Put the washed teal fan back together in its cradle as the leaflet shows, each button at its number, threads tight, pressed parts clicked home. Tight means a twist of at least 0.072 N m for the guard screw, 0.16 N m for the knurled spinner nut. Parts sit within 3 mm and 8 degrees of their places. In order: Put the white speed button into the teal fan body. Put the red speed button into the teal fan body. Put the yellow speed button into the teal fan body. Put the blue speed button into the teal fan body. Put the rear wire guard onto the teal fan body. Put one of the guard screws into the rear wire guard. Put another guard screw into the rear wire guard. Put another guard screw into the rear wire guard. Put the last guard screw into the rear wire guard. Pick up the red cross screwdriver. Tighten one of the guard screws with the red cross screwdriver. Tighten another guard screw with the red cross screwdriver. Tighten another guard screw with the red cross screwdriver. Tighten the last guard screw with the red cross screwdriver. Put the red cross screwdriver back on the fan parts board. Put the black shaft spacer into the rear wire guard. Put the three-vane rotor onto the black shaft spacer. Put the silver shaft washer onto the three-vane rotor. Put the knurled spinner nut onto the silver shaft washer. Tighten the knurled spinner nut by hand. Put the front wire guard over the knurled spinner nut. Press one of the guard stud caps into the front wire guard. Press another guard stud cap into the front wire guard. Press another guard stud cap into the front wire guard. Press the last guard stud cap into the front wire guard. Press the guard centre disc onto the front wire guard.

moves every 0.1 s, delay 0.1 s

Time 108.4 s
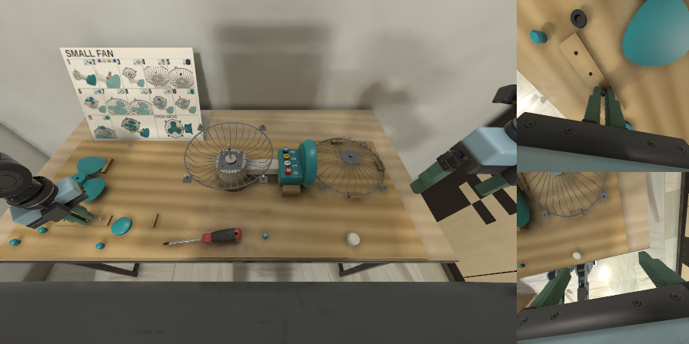C555 R589576291500600500600500497110e643536239 L383623299500600500571500570008e354544231 E500555

hold
hold
L500487500
L503475501
L519473505
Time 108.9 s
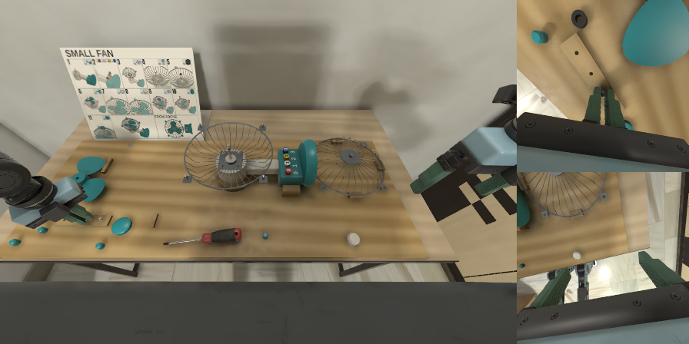C555 R589576291500600500600500497110e643536239 L383621299500600500571500570008e354544230 E500555

L536477510
L547477514e506503532
L550476515
L551475515
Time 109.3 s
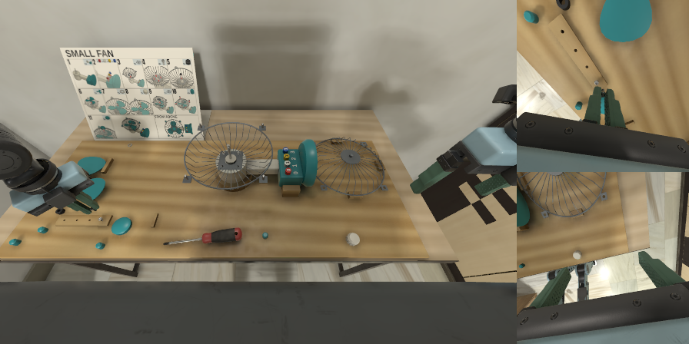C555 R589576291500600500600500497110e643536239 L394611301500600500571500570008e356544238 E500555

L551476514
L551475514500500500500
L551475514
L551475515
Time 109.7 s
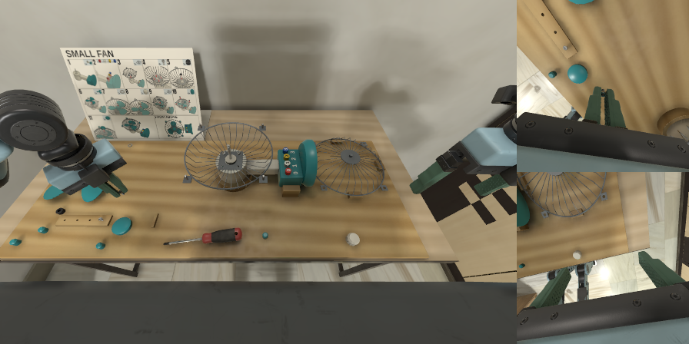C555 R589576291500600500600500497110e643536239 L419599308500600500571500570008e362546256 E500555

L551475515e531493546
L552475515
L552477515500500500500
L553483515
